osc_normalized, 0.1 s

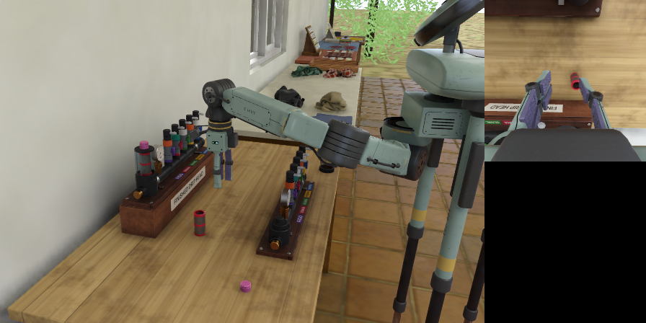R 739 90 972, -2 -1 -100, 15 99 -1, 50. Base. Camera 559 1189 1459, 10 -93 -36, -99 -12 2

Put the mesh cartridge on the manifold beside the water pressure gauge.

[0.093, 0.044, -0.065, 0.000, 0.000, 0.000, 0.17, 0.000, 0.000, 0.000]
